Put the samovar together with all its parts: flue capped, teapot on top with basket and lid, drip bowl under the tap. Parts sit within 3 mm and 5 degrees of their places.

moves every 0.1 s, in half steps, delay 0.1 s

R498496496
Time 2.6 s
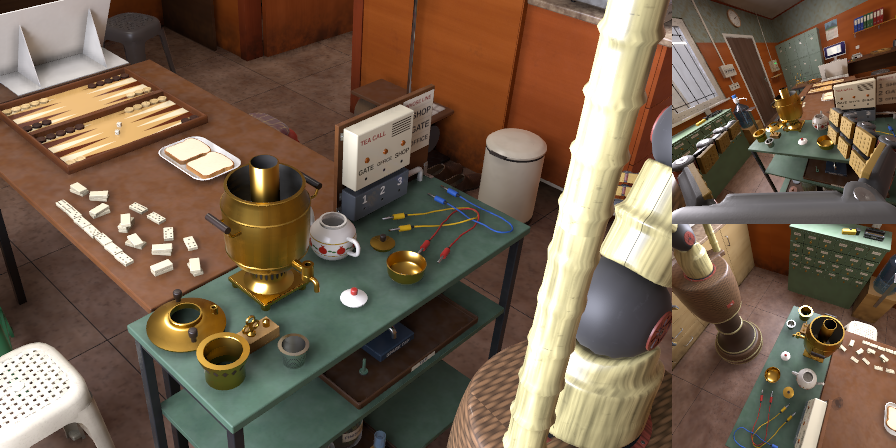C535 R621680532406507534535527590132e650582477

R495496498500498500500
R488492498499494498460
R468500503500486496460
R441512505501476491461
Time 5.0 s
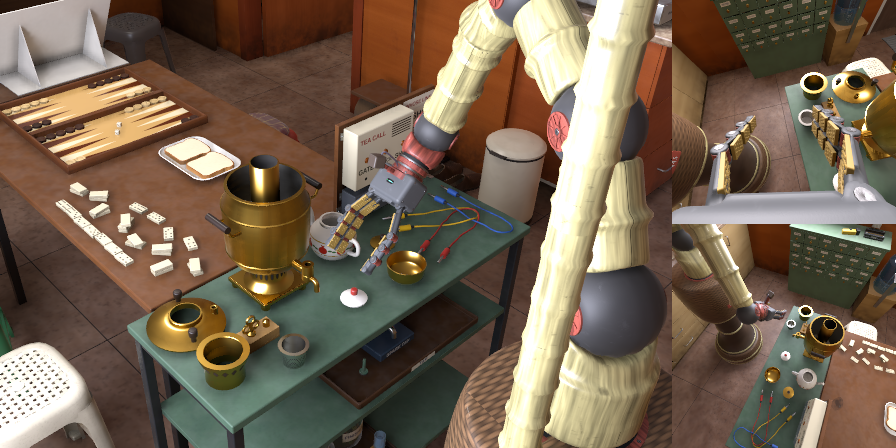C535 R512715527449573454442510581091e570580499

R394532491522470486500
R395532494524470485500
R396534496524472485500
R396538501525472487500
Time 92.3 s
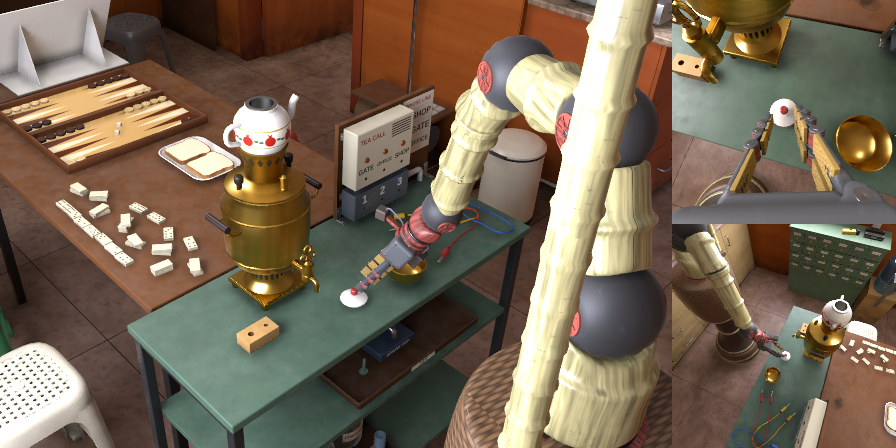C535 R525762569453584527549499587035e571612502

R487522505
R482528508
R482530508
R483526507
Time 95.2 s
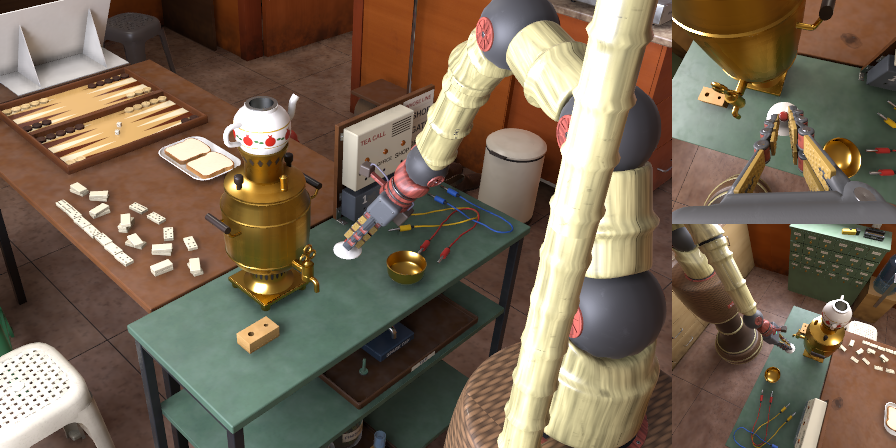C535 R516736573453584527549499587015e568592497

R477380512
R477380512
R476380510498498501500
R476380510
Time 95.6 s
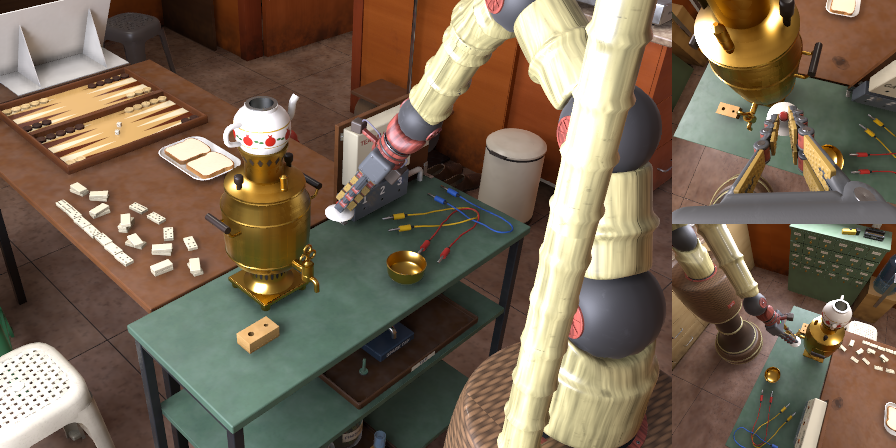C535 R511713576453584527548499588015e568577491

R478382509
R478380509
R477380508
R476380506
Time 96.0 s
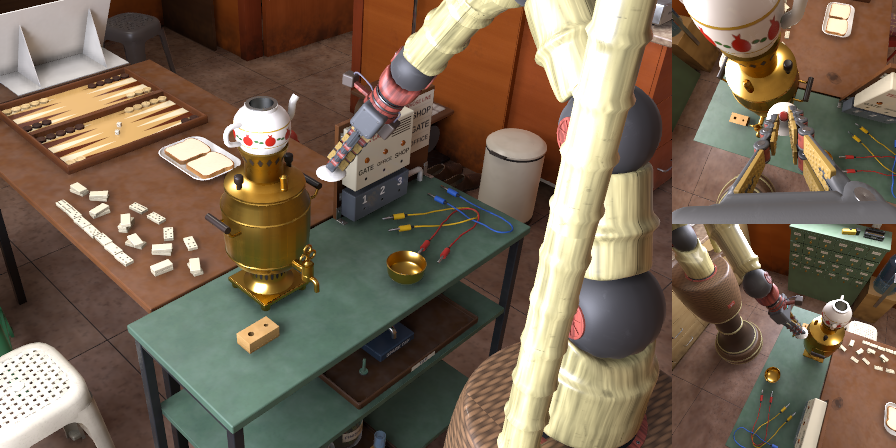C535 R507690578453584526548500588015e569567483

R474382505
R468384503501498502500
R457388501
R447396499
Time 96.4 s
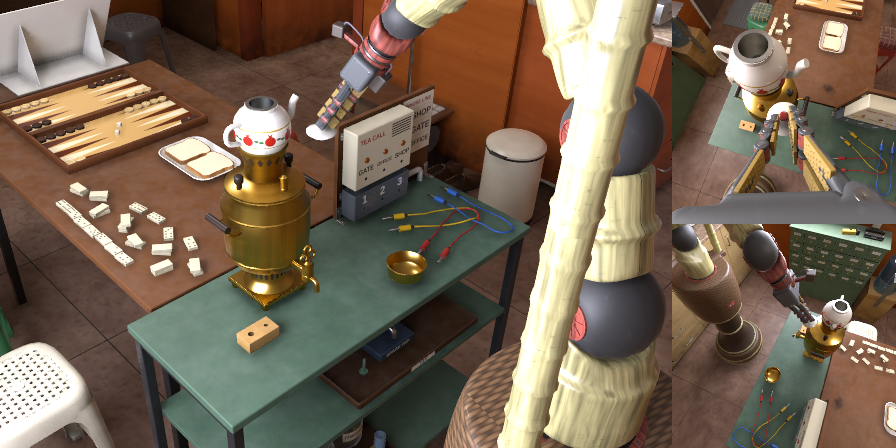C535 R501667579453584526548499588015e570560475

R430418495500500500500
R423444493
R427474492
R444492496
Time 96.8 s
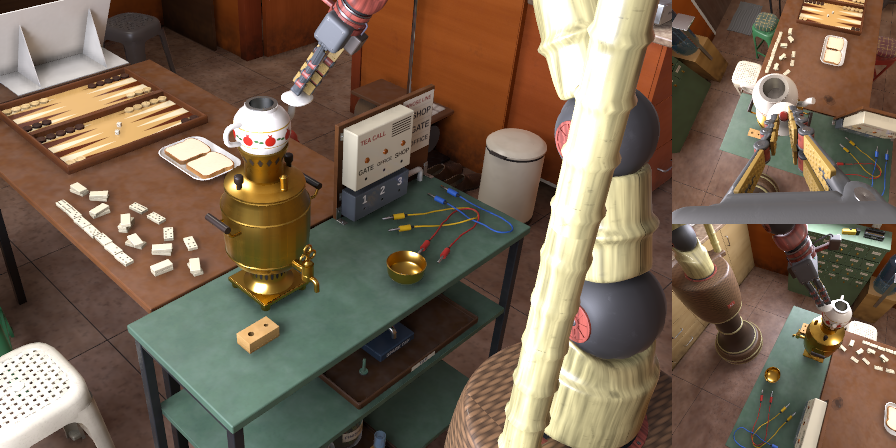C535 R486650579454585526548499588014e565559473

R471500497
R493496499
hold
hold
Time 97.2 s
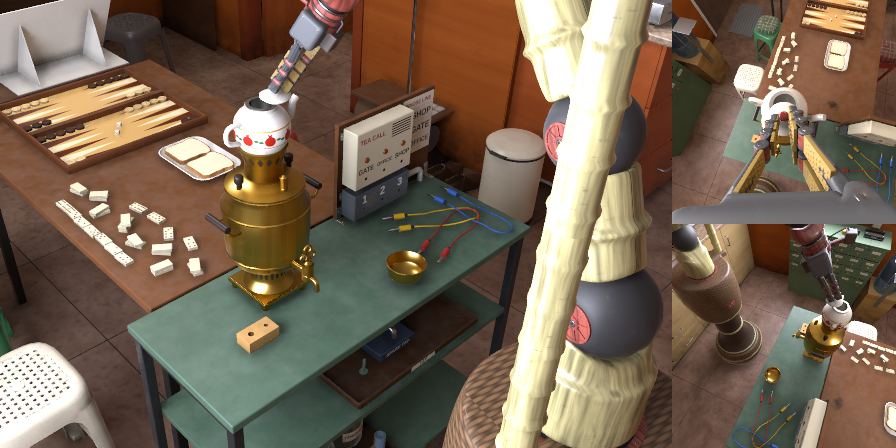C535 R480650578453584526547499588014e563560473

hold
hold
hold
R504496500
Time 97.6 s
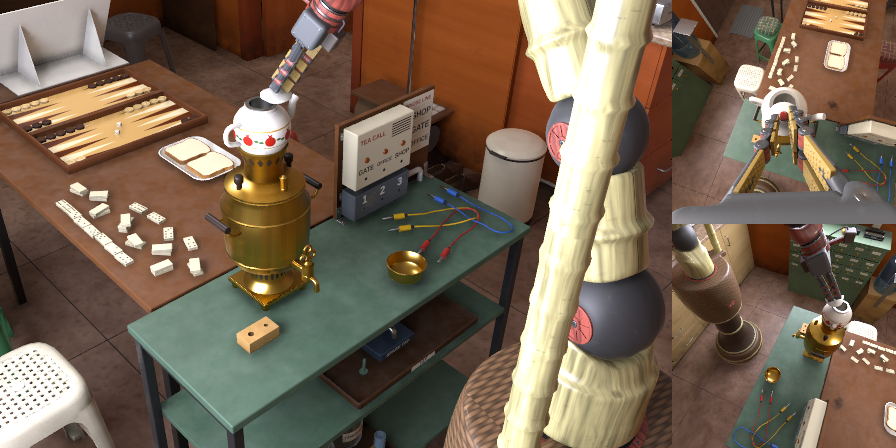C535 R480650578453584526547499588014e563560473

hold
R506496499
hold
hold
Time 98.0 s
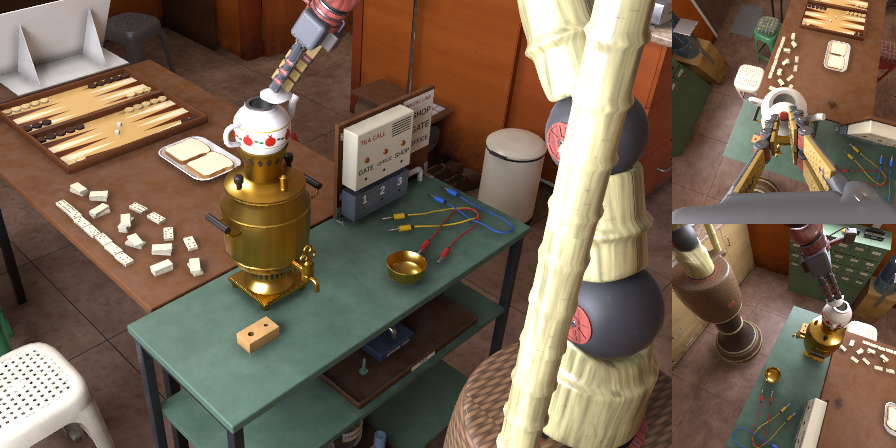C535 R480650578453584526547499588014e564560473

hold
R492500506
R481504510
R471508514
R471510514
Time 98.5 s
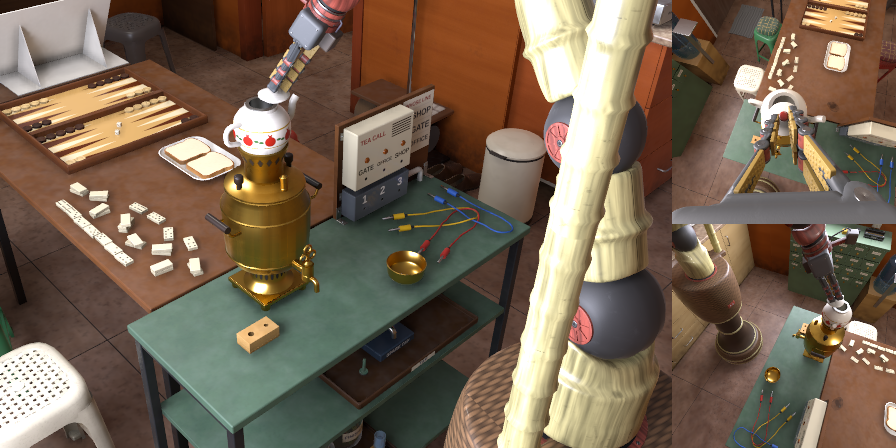C535 R479651580453584526547499588014e562561475

R477512512
R486514508
R497516503
R503514501
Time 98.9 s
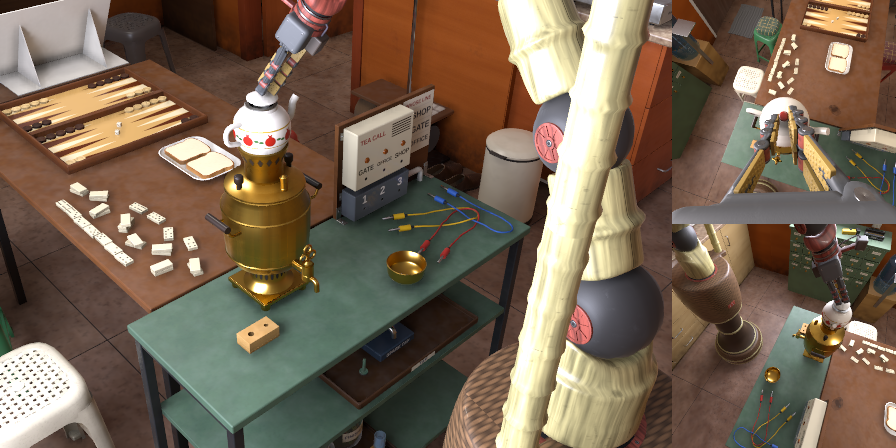C535 R473654583453584526547499588014e558564479

R504508498
hold
hold
R504498498
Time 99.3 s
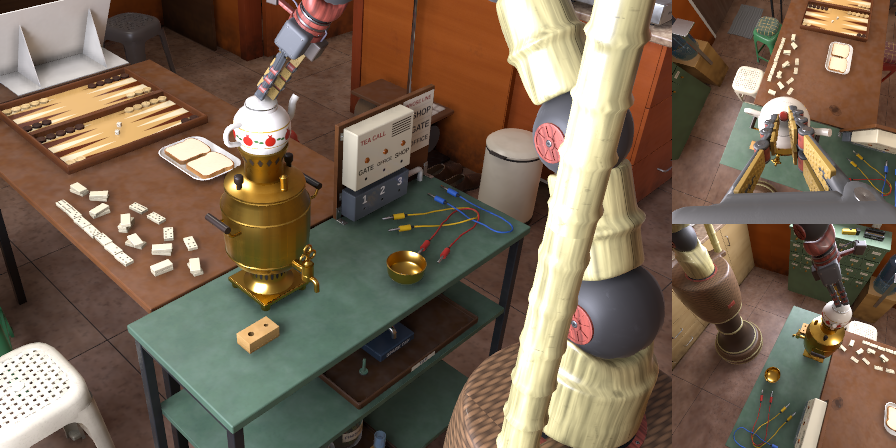C535 R473656583453584526547499588014e558565479

R504498498500498500513
hold
R504498498500500500500
hold
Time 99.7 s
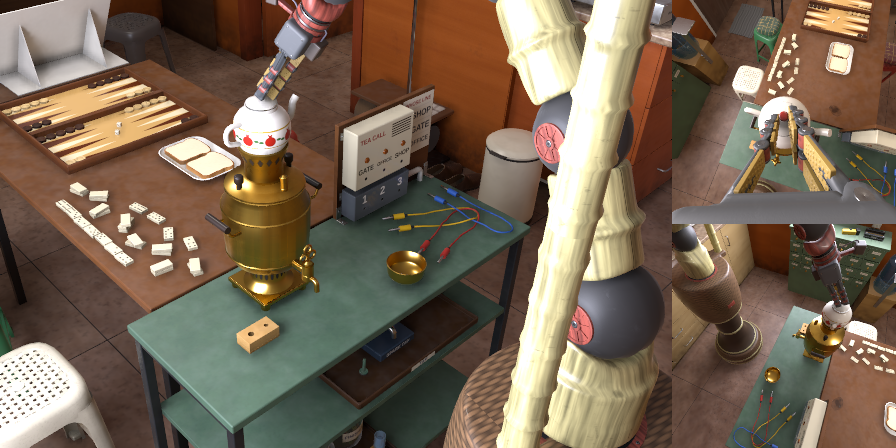C535 R473656583453584526547499588015e558565479

hold
hold
hold
hold
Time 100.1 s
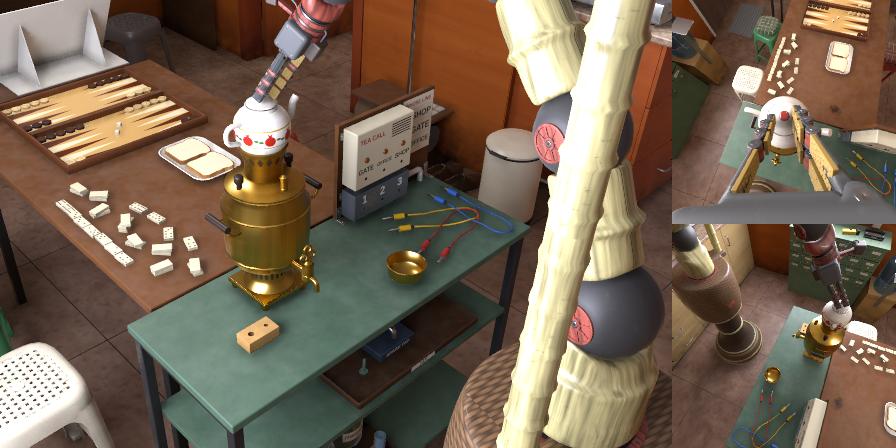C535 R473656583453584526547499588028e558565479

hold
hold
hold
R506496498
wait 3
R511482495
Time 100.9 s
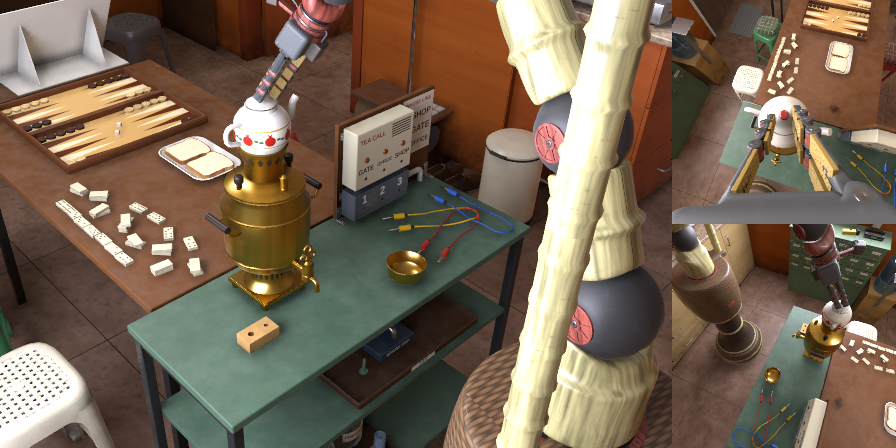C535 R473656582453584526547499588028e558565479

R520470491
R531468491
R538482492501498502540
R555508501501498502540
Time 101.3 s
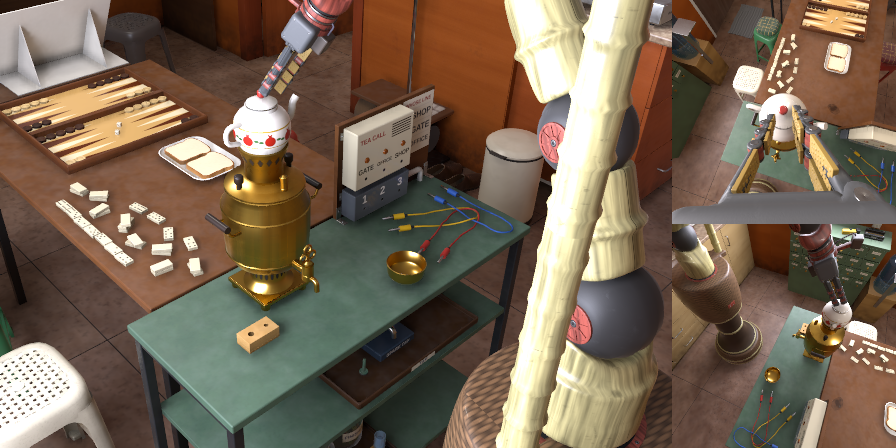C535 R478652581453584526547499588028e562562476

R572530506500498500540
R590548512500496500540
R596556511501496502540
R594562512501496502540
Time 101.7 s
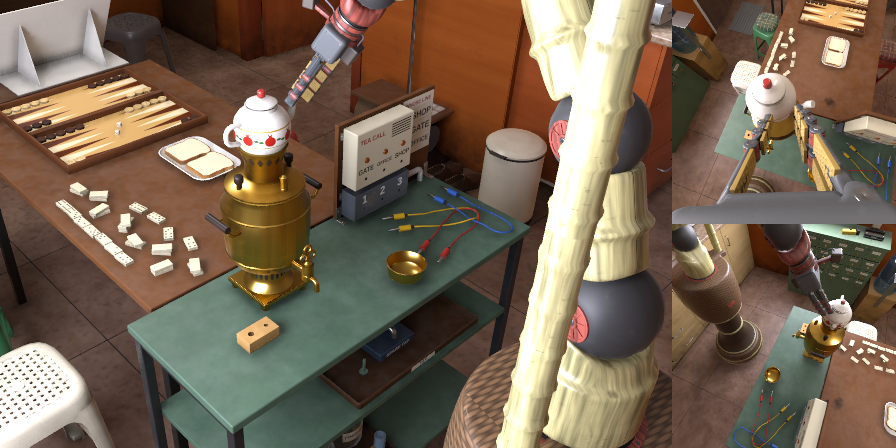C535 R493661583451584525545499589044e568561477

R590566512501496502540
R585574512501496502540
R582578513501498502540
R576584511501498502540
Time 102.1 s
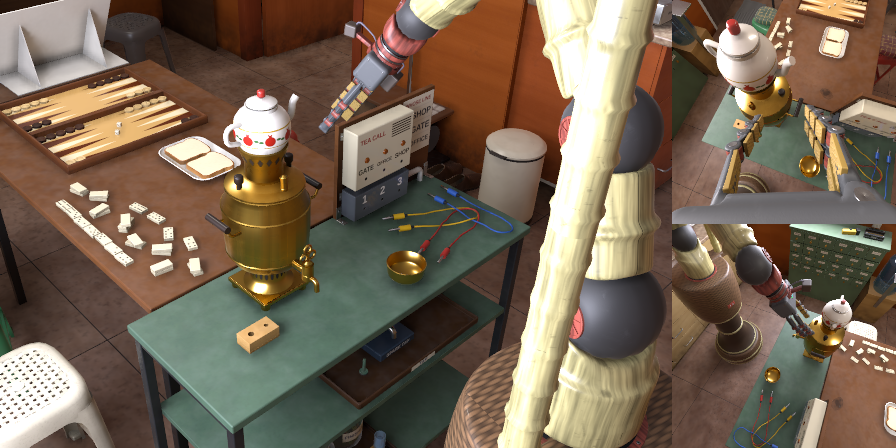C535 R508674585449583524542499591068e572563481

R570586511502498504540
R566590511502498504540
R563592510502500506540
R558594508504500505539
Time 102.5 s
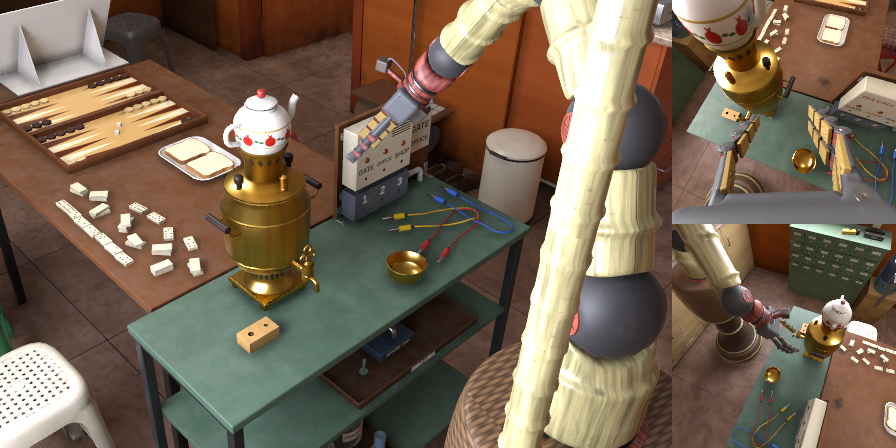C535 R522692588447581524541500591083e577570489

R554596503504502505500
R551596502504502505500
R550598500502502506500
R552600500503502507500
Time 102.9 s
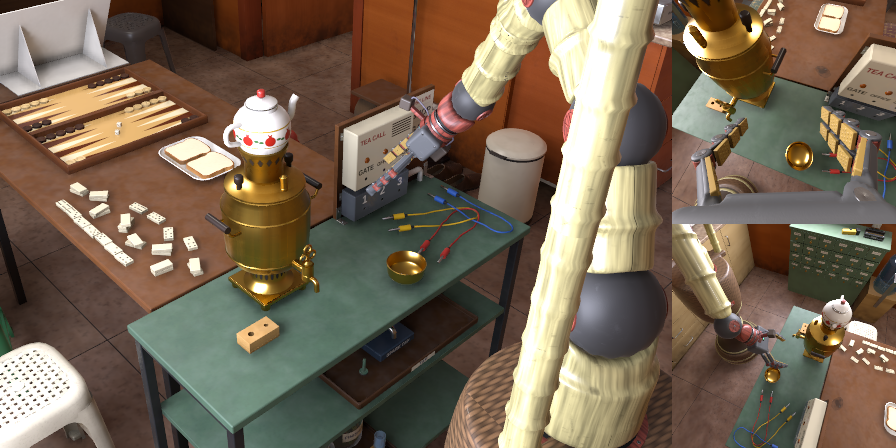C535 R534714590443578526541500591118e582583501

R551598498503502507500
R553596497505504507500
R552596495505504507500
R553596493504504505500
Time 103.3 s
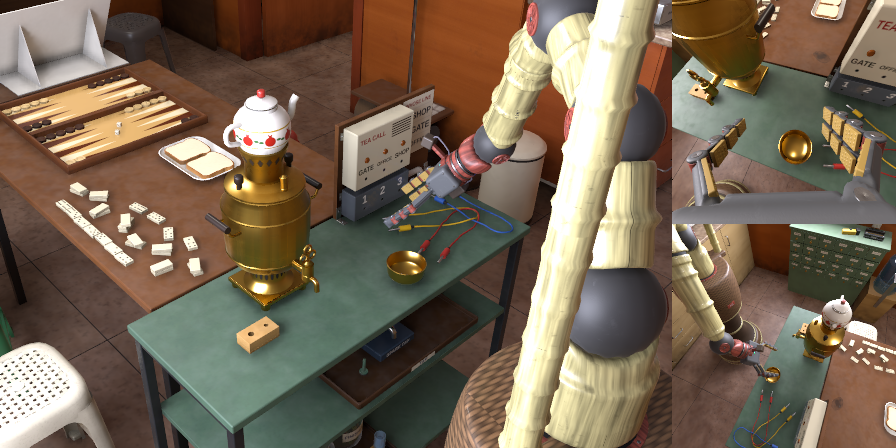C535 R543732590440575528542500591118e587594508

R554594494502504506500
R554590494503504507500
R553584493505502507500
R543566493505502507500
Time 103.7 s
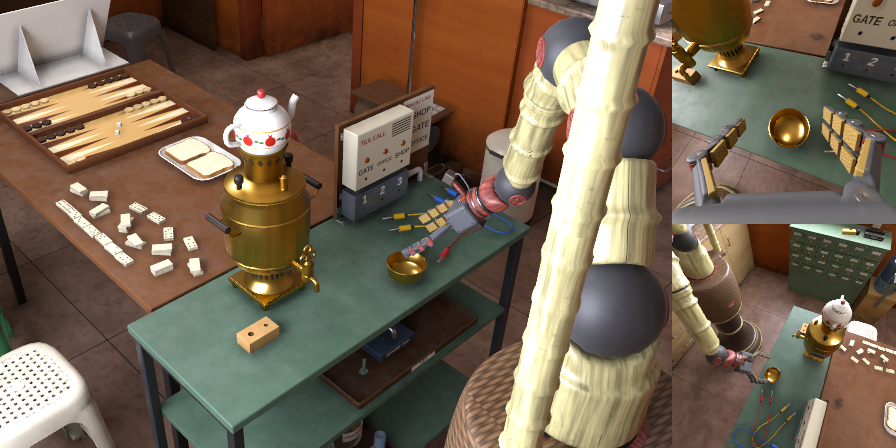C535 R554752589437571530544501590118e595609515

R531546496
R516522496503502501500
R505506496
hold
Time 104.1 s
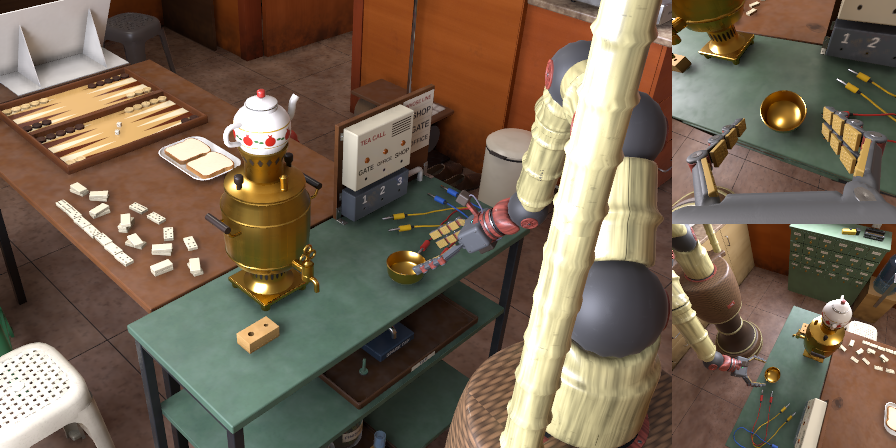C535 R560760589435569532544500590118e600620518

hold
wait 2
R497496497
hold
hold
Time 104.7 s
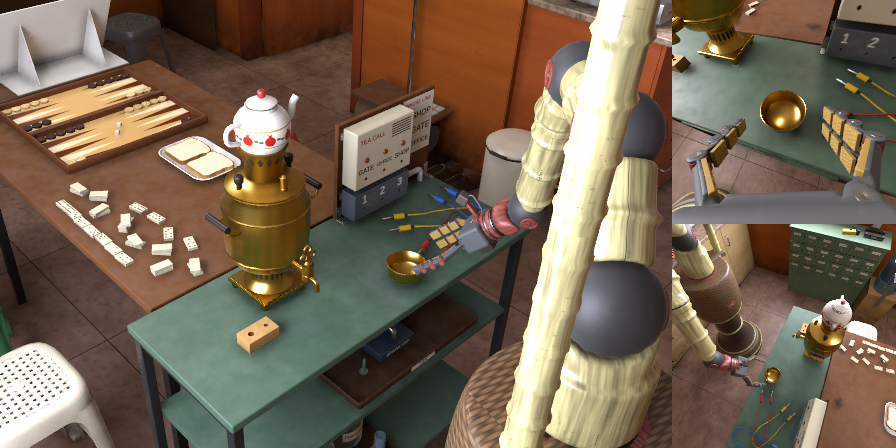C535 R560760589435569532545500590118e600620518

hold
R490506502
R481516506
R472526510
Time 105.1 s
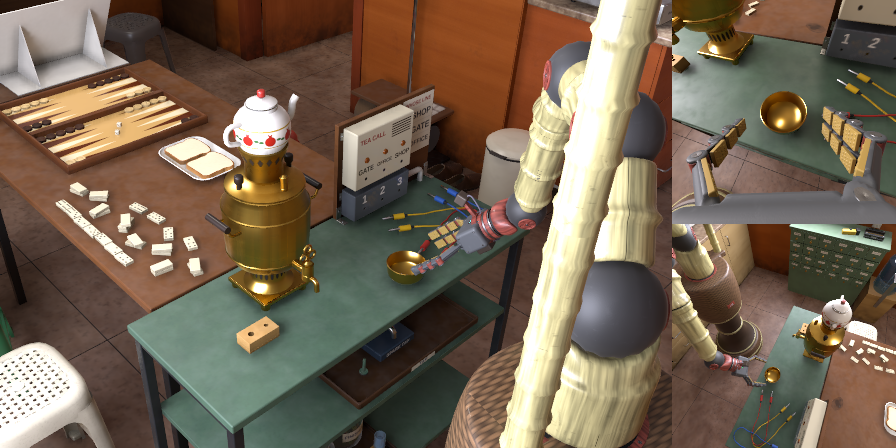C535 R558761589435569532544500590118e600620518

R472526510
R473524509
R475520508
R477518508
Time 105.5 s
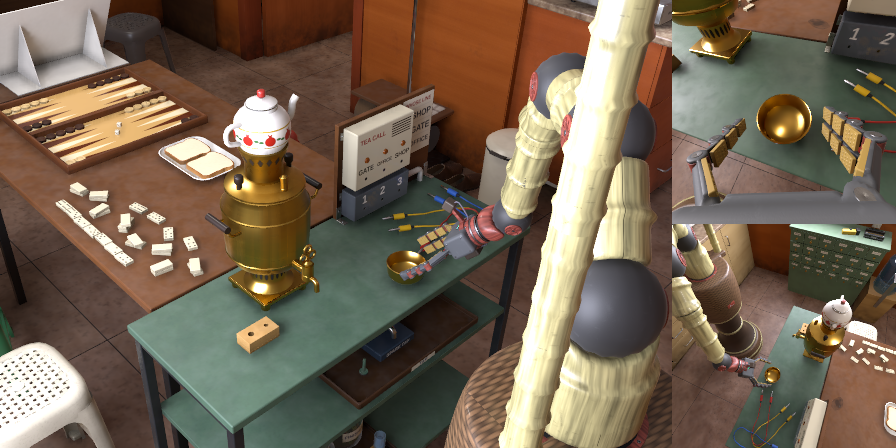C535 R553767592435569532544500590118e596626521

R481516506
R486510504
hold
hold
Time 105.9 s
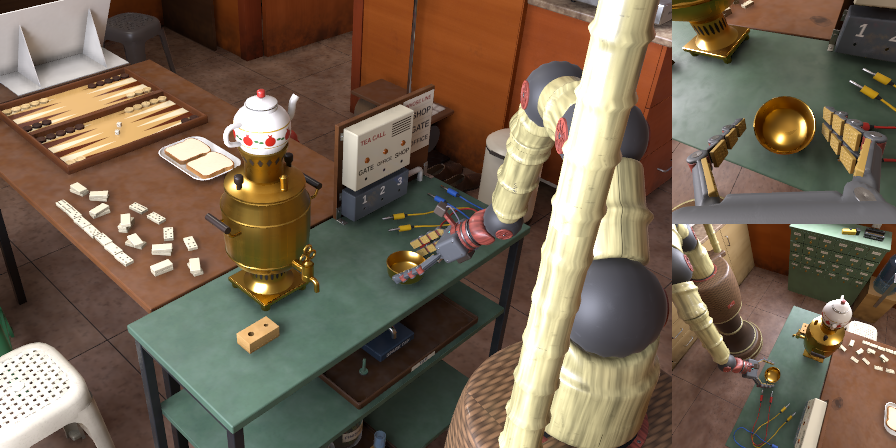C535 R549771594435569532544500590118e593630522

R500496496500500500463
hold
hold
hold
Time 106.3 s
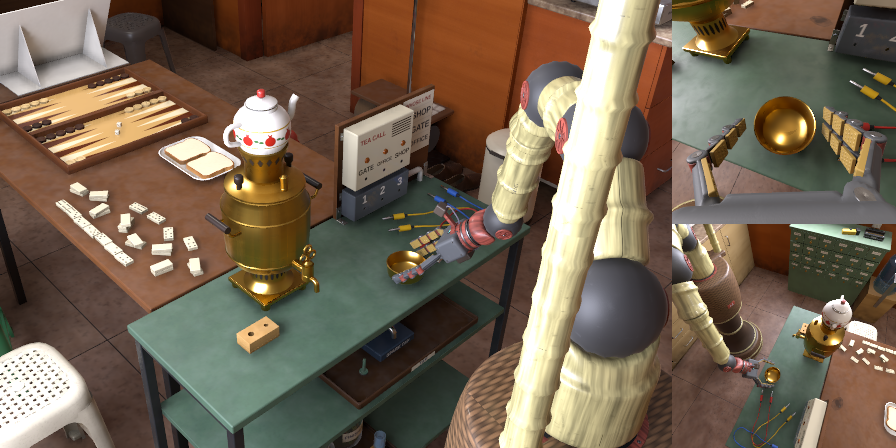C535 R549771593435569532544500590118e593630522

hold
R501496497
hold
hold
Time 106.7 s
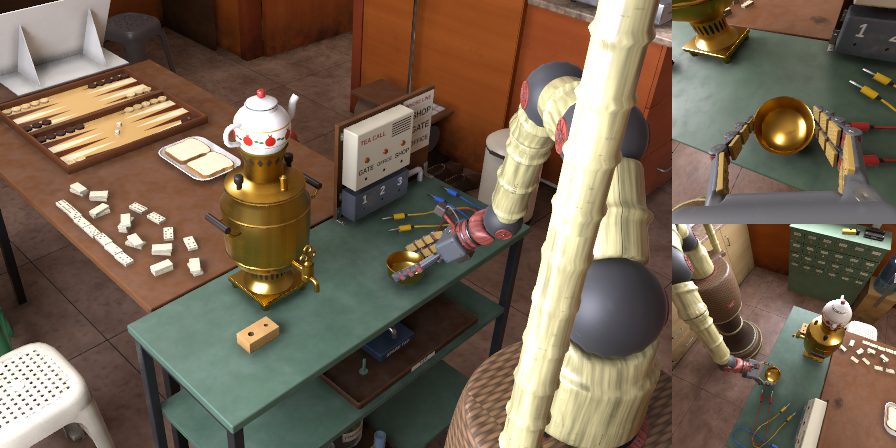C535 R550771594435569532544500590093e593630522

hold
hold
hold
hold
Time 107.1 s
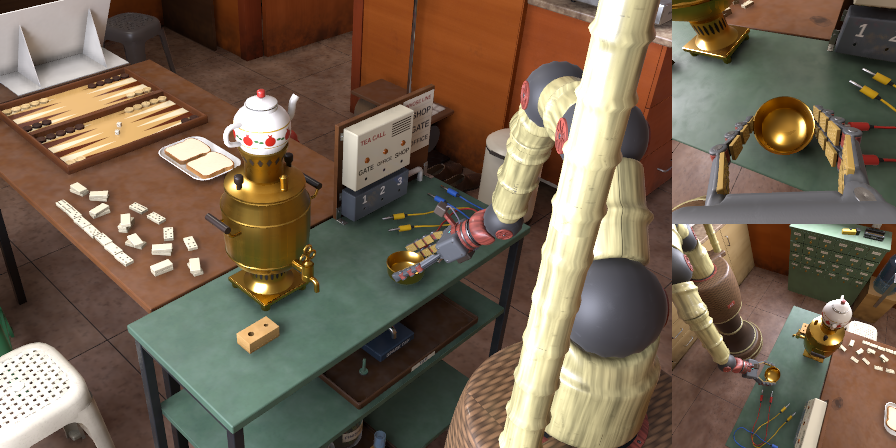C535 R550771593435569532544500590092e593630522

R499484498
R496472495
R478466483501496502500
R457474466501492502500
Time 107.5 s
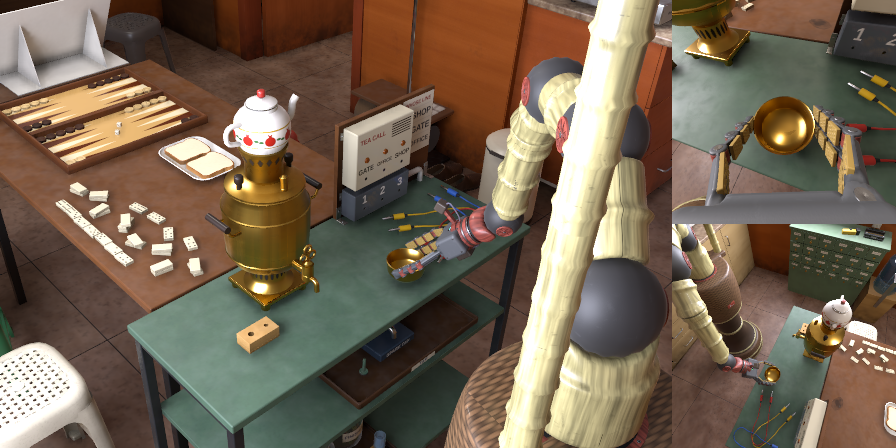C535 R549768593435569532544500590092e593628521

R433484446500490500500
R417488438500488500500
R407492429500486500500
R406496427500484500500
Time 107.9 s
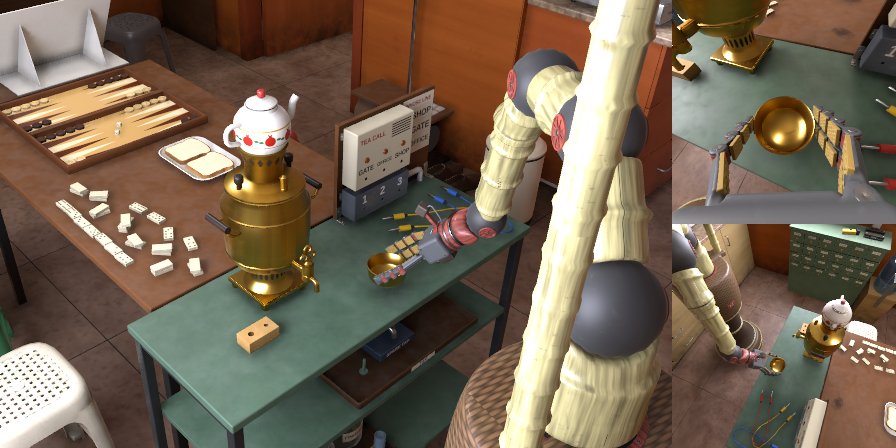C535 R535765583433569528538500593092e586624518

R406498427500482500500
R409498428501480502500
R409500430501482502500
R415500432498486501500
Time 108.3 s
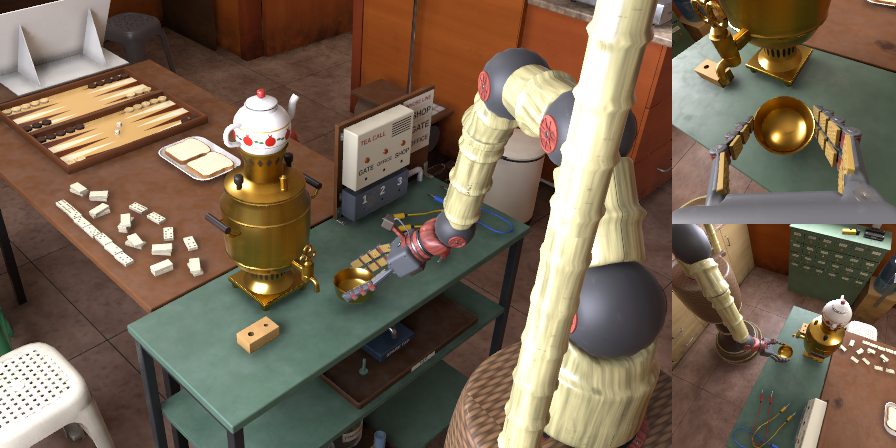C535 R514766567430569519525499597092e572622514

R431500445498490501500
R450498460
R476498480
hold
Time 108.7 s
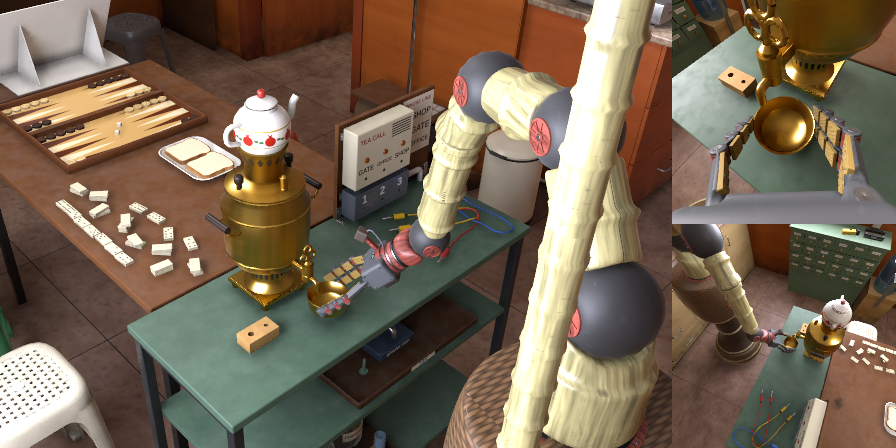C535 R503767559429569515521500598092e564622511

hold
hold
hold
hold
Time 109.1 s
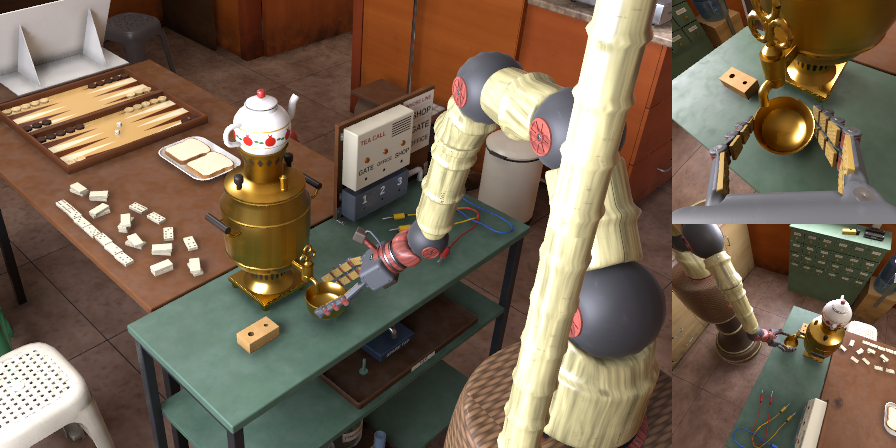C535 R503767559429569515521500598092e564622511

R492498491
R480502483
R473506477
R474508479
R484512483
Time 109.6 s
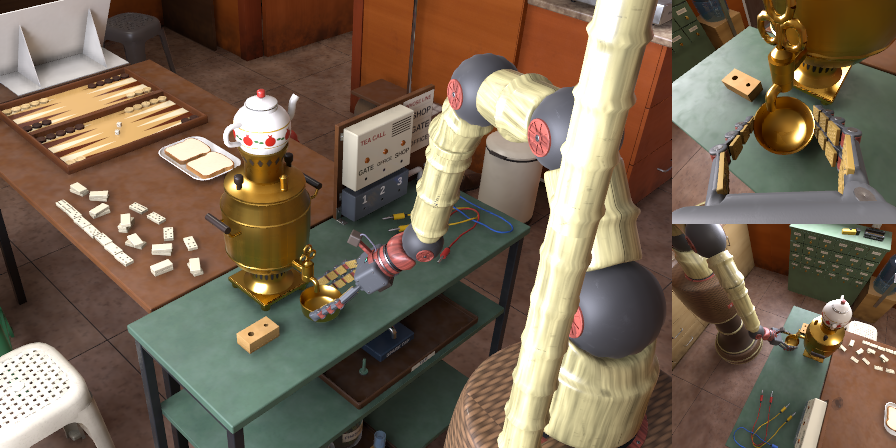C535 R499768556429569515521500598092e561623509

R491514489
R498510496
hold
hold
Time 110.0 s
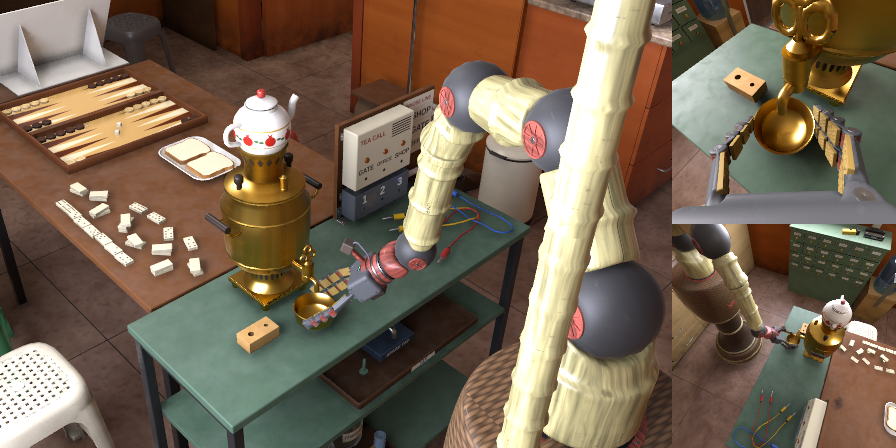C535 R497771555429569515521500598092e559625509

hold
R504498498
R504498498499500498520
hold
hold
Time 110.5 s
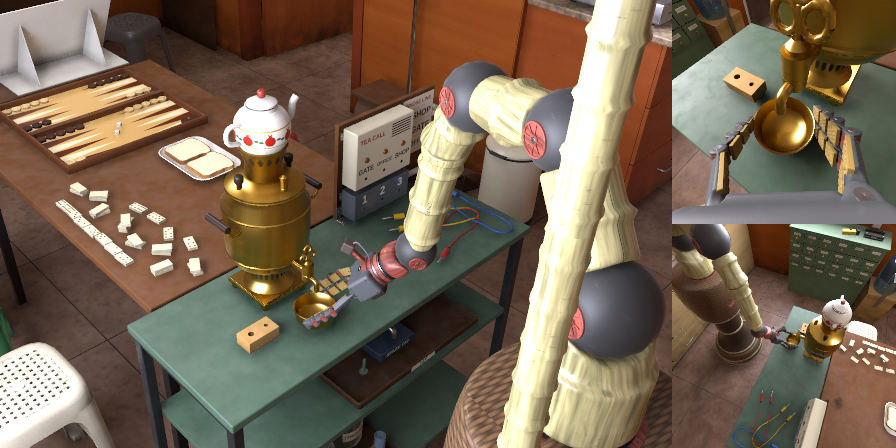C535 R497771555429569515521500598092e559625509

hold
hold
hold
hold
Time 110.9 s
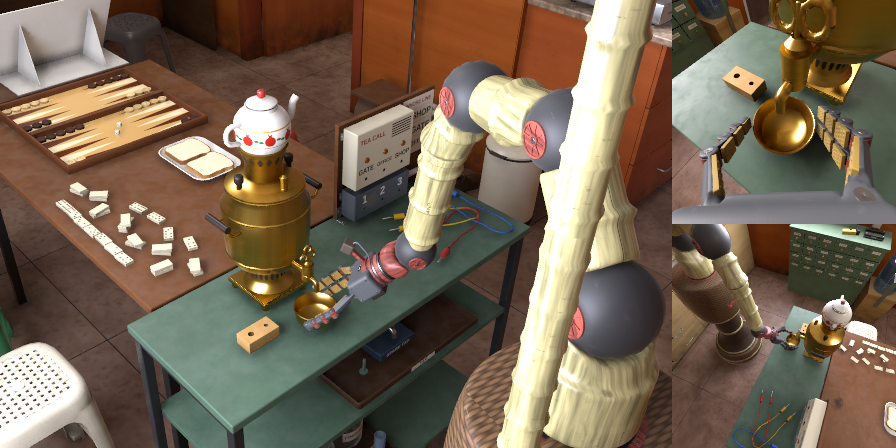C535 R497771555429569515521500598109e559625509

hold
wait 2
R519492494
R537488491
R555482487
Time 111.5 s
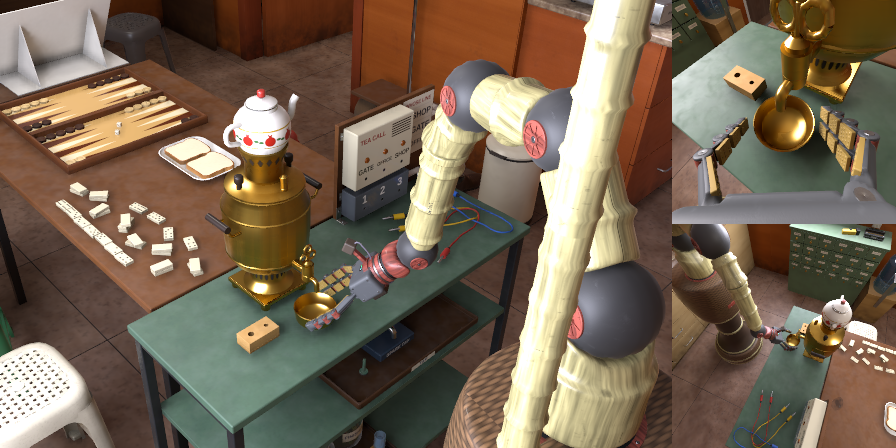C535 R499770554429569515521500598112e560625509

R562478487
R570462492
R574446499
R576430505
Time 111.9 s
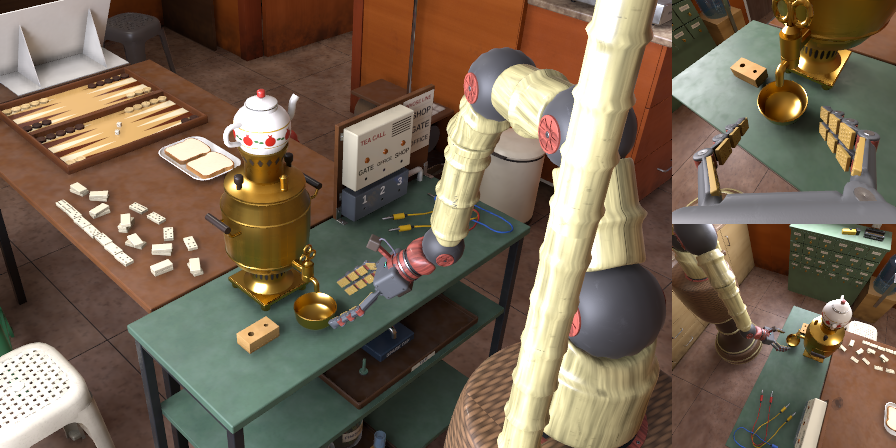C535 R514763553429569515521500598112e571617509

R573430504500500500500
R560440503
R542456502
R520476502
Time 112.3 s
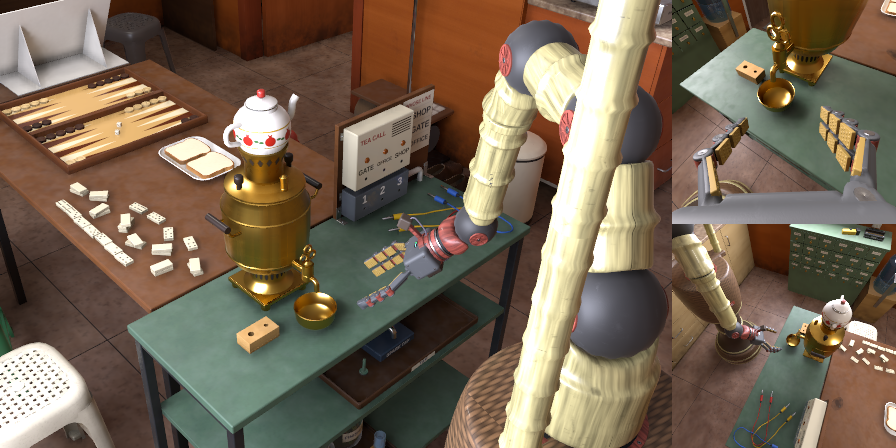C535 R525753553429569516521500598112e579608506

R505488502
R498498496
hold
hold
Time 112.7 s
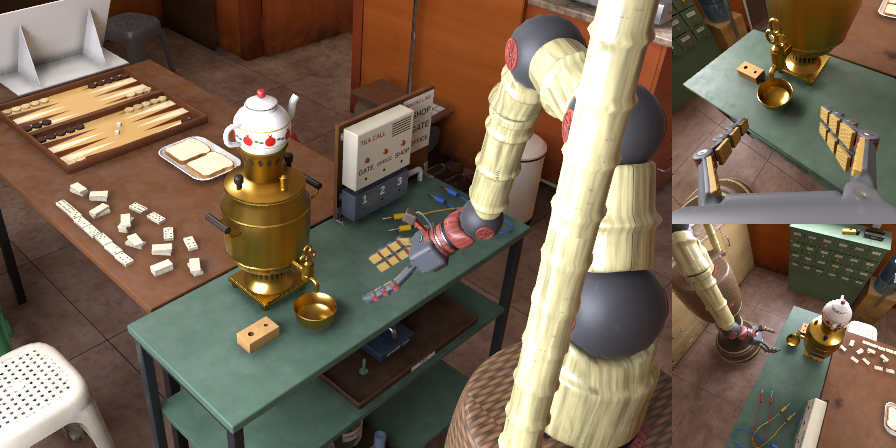C535 R527751554429569515521500598112e581606506

hold
hold
hold
hold
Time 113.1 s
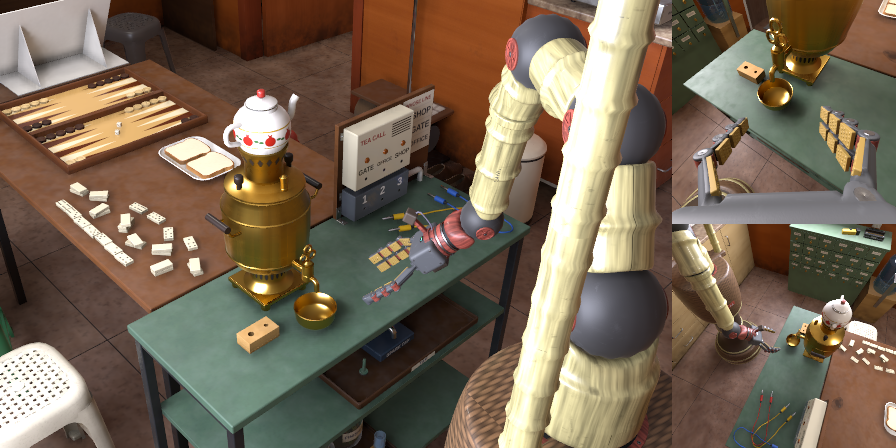C535 R527751554429569515521500598112e581606506

hold
hold
hold
hold
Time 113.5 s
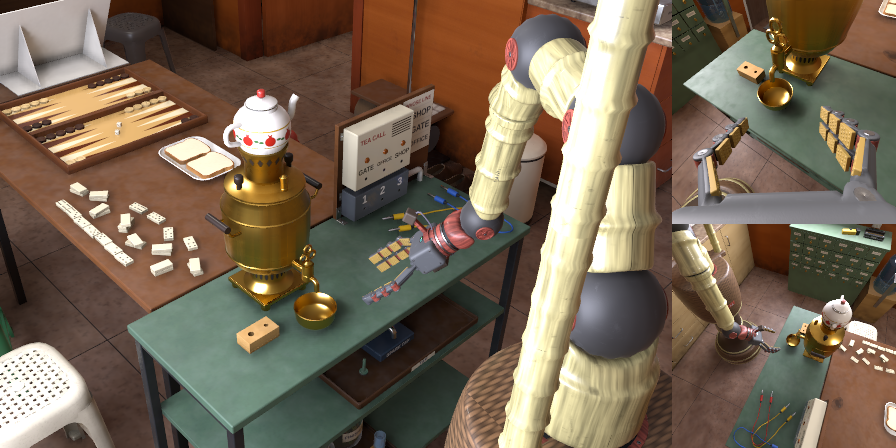C535 R527751554429569515521500598112e581606506

done
